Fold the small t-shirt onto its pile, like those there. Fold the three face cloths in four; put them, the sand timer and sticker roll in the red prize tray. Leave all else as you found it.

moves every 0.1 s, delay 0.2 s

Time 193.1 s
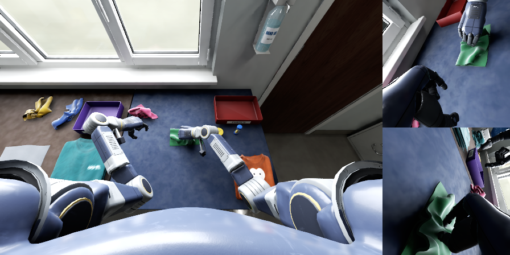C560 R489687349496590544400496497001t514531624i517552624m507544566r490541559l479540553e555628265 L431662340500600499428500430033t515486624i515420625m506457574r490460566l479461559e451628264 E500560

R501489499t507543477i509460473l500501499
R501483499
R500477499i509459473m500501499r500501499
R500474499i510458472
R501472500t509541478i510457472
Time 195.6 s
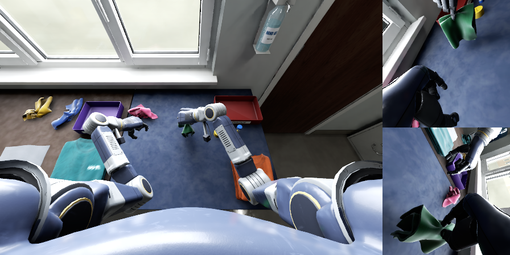C560 R491653353496590543400497497000t510538622i517554626m507545563r490543556l478542551e555627270 L431662340500600499428500430033t515486624i515420625m506457574r490460566l479461559e452628264 E500560

hold
hold
hold
hold
hold
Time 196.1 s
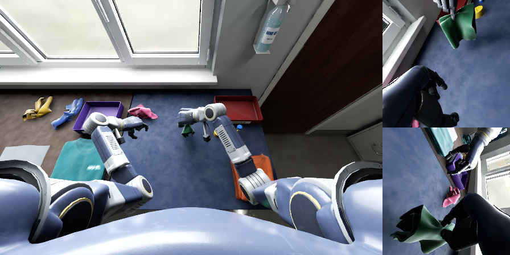C560 R491653353496590543400497497000t510538622i517554626m507545563r490543556l478542551e555627270 L431662340500600499428500430033t515486624i515420625m506457574r490460566l479461559e452628264 E500560

hold
hold
B501499500
B506492500
B515480501
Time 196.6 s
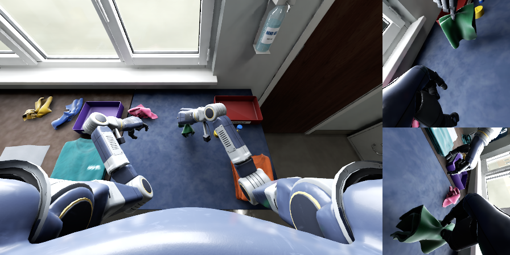C560 R491653353496590543400497497000t511538622i517554626m507545563r490543556l478542551e555627270 L431662340500600499428500430033t515486624i515420625m506457574r490460566l479461559e452628264 E500560

B523469501
R506501503499500500500 B526465501
B523469500
B515480500
hold
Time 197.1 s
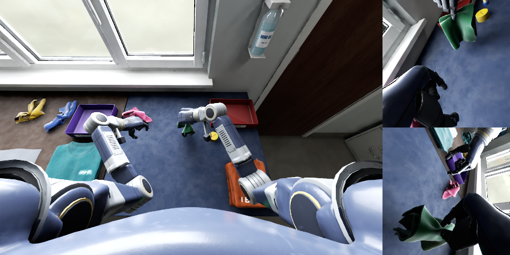C560 R492653353496590543400497497000t511538622i517554626m507545563r490543556l478542551e556627270 L432662341500600499428500430033t515486624i515420625m506457574r490460566l479461559e452628264 E500560

hold
hold
hold
hold
hold
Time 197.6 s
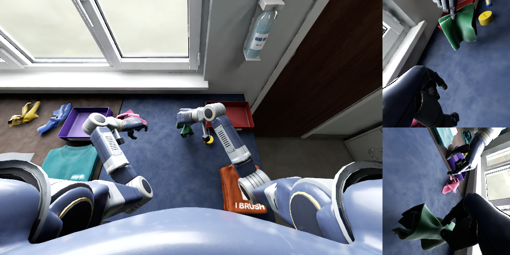C560 R491652352496590543400497497000t511538622i517554626m507545563r490543556l478542551e556627271 L431662340501600500428500430033t515486624i515420625m506457574r490460566l479461559e453628265 E500560

hold
hold
hold
Ri510455469
hold
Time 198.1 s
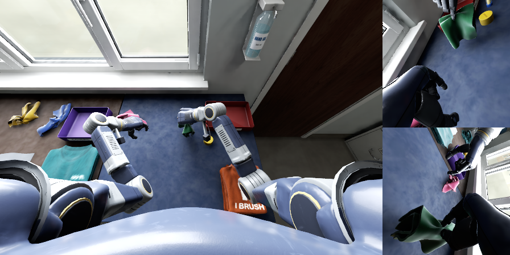C560 R491653352496590543400497497000t511538622i517554626m507545563r490543556l478542551e555626270 L431662340500600499428500430033t515486624i515420625m506457574r490460566l479461559e451628264 E500560

hold
hold
hold
hold
hold
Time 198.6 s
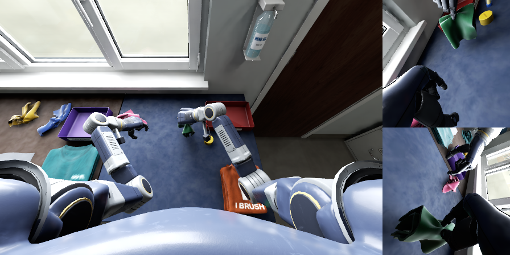C560 R491653353496590543400497497000t511538622i516554626m507545563r490543556l478542551e555626270 L431662340500600499428500430033t515486624i515420625m506457574r490460566l479461559e451628264 E500560

hold
hold
R502496504
R504492509
R507488515
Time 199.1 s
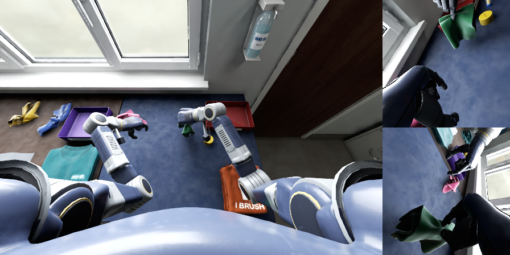C560 R491653353496590543400497497000t511538622i516554626m507545563r490543556l478542551e555627270 L431662340500600499428500430033t515486624i515420625m506457574r490460566l479461559e451628264 E500560

R510486520500501500500
R513482526
R516479529501501500500
R519479529
R522481528
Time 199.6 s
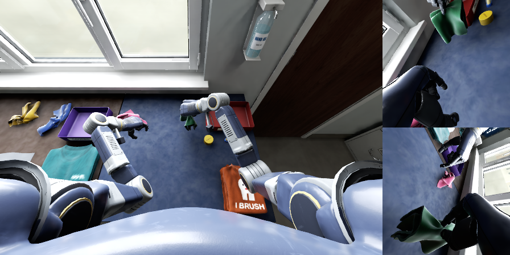C560 R496646362497590543400497498000t511538622i516554626m507545563r490543556l478542551e556623280 L431662340500600499428500430033t515486624i515420625m506457574r490460566l479461559e451628264 E500560

R528486524500501499500
R533491519
R538495515501501498500
R539497512501500497500
R540498509500500497500
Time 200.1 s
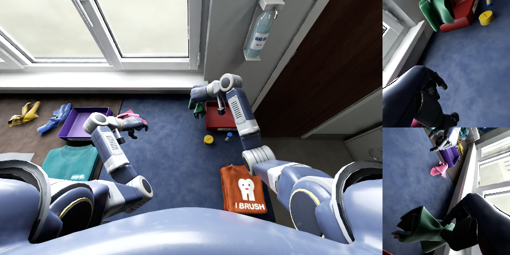C560 R509638377498590543400498499000t511538622i516554626m507545563r490543556l478542551e559617290 L431662340500600499428500430033t515486624i515420625m506457574r490460566l479461559e452628264 E500560

R541498507500500497500
R541498506500500497500
R540498506500500497500
R540498505500500497500
R541499504500500497500
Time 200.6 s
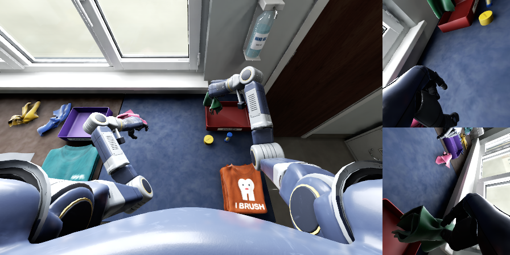C560 R531637382502590544400503500000t511538622i516554626m507545563r490543556l478542551e566615293 L431662340500600499428500430033t515486624i515420625m506457574r490460566l479461559e451628264 E500560

R541499504500500497500
R541499503500500497500
R541499502500500497500
R541499501500500497500
R541498501500500497500
